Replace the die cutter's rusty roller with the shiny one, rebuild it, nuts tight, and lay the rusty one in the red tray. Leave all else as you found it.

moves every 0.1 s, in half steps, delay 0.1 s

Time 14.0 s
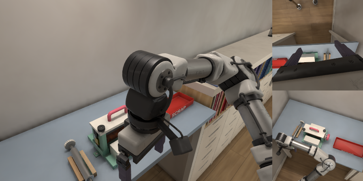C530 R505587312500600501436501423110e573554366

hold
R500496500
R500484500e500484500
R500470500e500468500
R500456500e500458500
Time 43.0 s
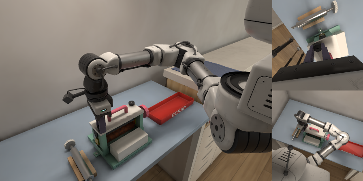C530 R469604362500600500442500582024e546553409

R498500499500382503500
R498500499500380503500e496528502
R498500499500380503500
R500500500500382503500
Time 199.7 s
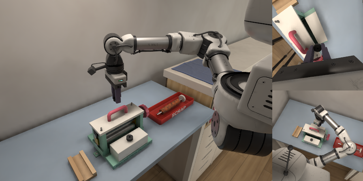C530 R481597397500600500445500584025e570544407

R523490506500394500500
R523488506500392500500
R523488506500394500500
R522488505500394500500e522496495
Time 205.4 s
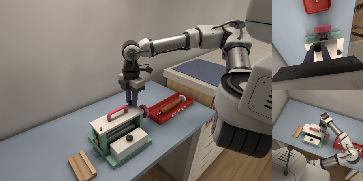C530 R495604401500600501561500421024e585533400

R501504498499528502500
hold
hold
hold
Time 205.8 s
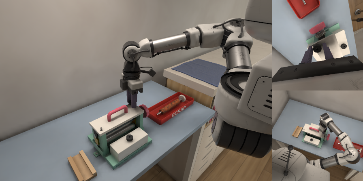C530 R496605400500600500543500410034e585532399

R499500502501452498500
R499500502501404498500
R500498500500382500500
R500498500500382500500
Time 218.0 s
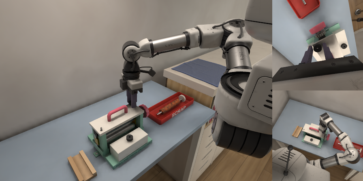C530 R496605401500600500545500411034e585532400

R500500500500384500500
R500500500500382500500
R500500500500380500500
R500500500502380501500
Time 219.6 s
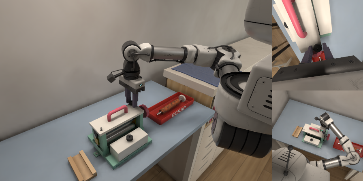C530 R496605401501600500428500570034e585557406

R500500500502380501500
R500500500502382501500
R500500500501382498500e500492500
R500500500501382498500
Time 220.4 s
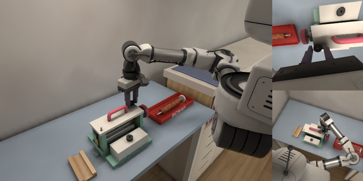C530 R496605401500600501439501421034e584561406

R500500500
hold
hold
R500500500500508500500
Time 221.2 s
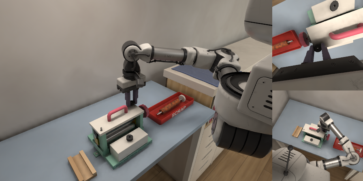C530 R496605401500600501413501451024e585560406

R500500500500618500500
R500500500498620499500
R500502500498620499500
R500502500500618500500
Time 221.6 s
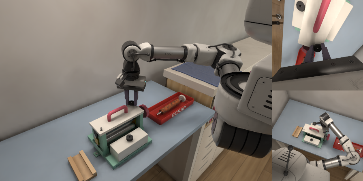C530 R496605401501600500406501535024e585555406

R500502500500618500500
R500502500500620500500
R500502500500620500500
R501502498500618500500
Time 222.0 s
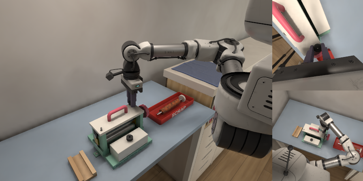C530 R495605401501600500467500594024e585550405

R503502500500618500500
R501502498500618500500
R501502498500618500500
R501502498498620499500
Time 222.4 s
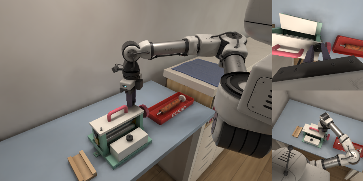C530 R495605401500600501551499586024e585543403

R501502498498620499500
R501502498500618500500e501476493
R501502498500618500500e503500500
R501502498500618500500
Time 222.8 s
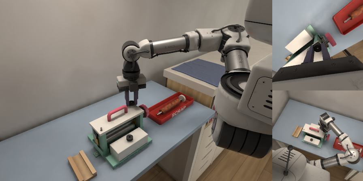C530 R495605401501600501599499516024e585537401

R501502498499618502500e503506500
R501502498499620502500e504508501
R501502498500620500500
R501502498500610500510
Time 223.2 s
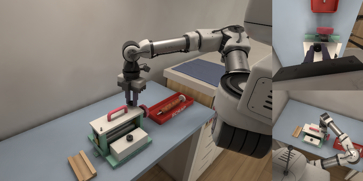C530 R496605401500600500576500435024e585537401

R500500500500570500500
hold
R500500500500504500500
hold
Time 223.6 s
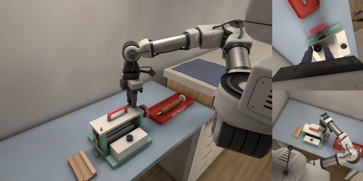C530 R496605401500600500542500409034e585533400

hold
R500500500500452500500e504522508
R500500500500404500500
R500500500500386500500
R500500500500384500500
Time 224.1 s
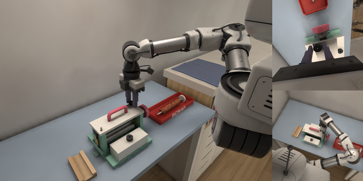C530 R496605401500600500570500429034e585537401

R498500499500384500500
R500500500502384501500e502540510
R500502500502384501500
R500502500500382500500
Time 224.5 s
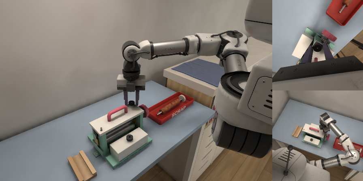C530 R496605401500600500600500506034e586544403

R500500500500382500500
R500500500500384500500
R500500500500384500500
R500500500500384500500
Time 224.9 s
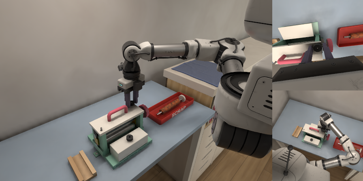C530 R496605401500600500561500579034e586550405

R500500500502384501500
R500500500502384501500e496530505
R500500500500384500500
R500500500500382500500
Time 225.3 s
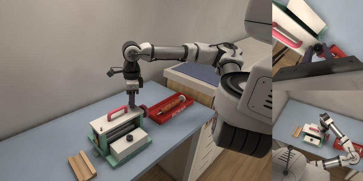C530 R496605401500600500480500598034e585555405

R500500500500382500500
R500500500500384500500
R499500502500384500500
R500500500502384501500
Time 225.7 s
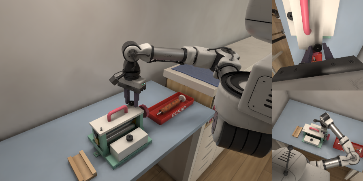C530 R496605401500600500413500549034e585559406

R500500500502384501500e498494499
R500500500500392500466e501484498
R500500500501430498500
hold
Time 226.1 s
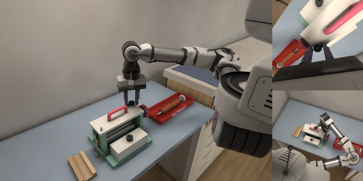C530 R496605401500600500405500468034e585559406

R500500500500496500500
R500500500
hold
R500500500500508500500
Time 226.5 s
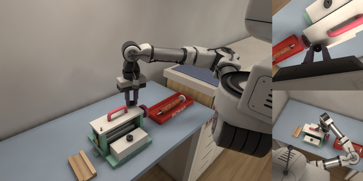C530 R496605401501600501410501457025e585559406

R500500500500544500500
R500500500500584500500
R500500500500606500500
R500500500500610500500
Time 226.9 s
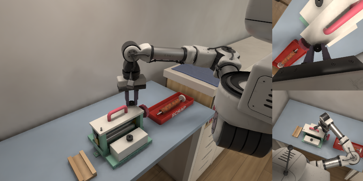C530 R496605401501600501401501487024e585557406

R500500500500610500500
R500500500500608500500
R500500500500608500500
R500500500500610500500
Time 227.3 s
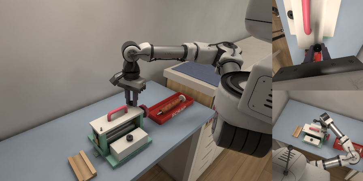C530 R496605401501600501422500563024e585553405

R500500500500610500500
R501500498500610500500
R501500498500608500500
R501500498499608502500
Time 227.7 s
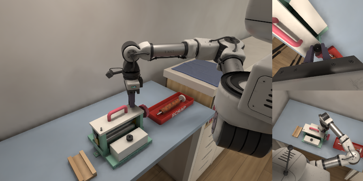C530 R495605401501600501491499600024e585547404

R501500498500610500500
R501500498498610499500
R501500498498608499500
R501500498500608500500
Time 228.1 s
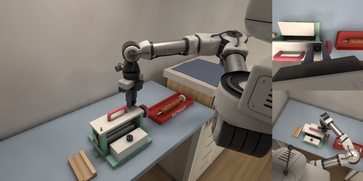C530 R495605401500600501565499576024e585541403

R501500498500610500500
R501500498500610500500e501498498
R501500498500610500500e502508501
R501500498499606502500
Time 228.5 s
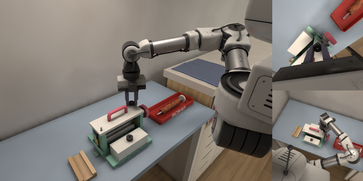C530 R495605401501600501600499506024e585537401

R501500498499588502500e502506501
R501500498500568500500e503518505
R501500498500560500500
R501500498500560500500
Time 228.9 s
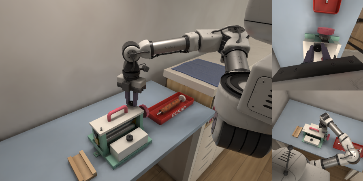C530 R496605401500600501583500445024e585538402

R500500500500560500500
R500500500500556500500
R500500500499538502500
hold
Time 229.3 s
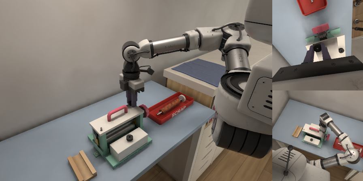C530 R495605401501600501556500417024e585535401

hold
R501500498500504500517
hold
hold
hold
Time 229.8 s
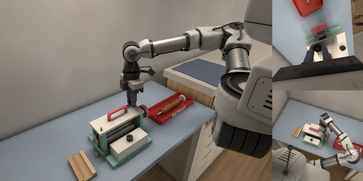C530 R495605401500600500550500414025e585534400

hold
hold
hold
hold
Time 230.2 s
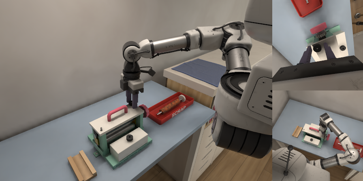C530 R496605401500600500549500413042e585534400

R499476502
R500450500500496500500
R501432496500478500500e504494495
R500432490500458500500e501522508
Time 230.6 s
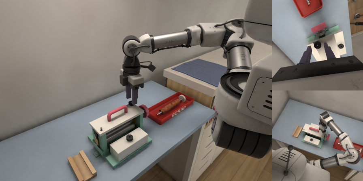C530 R496598400500600501552500414042e586532399

R499452486500432500500e496536515
R498478480500410500500e493536515
R499494476501398498500e493528512
R497500475501394498500e492518509
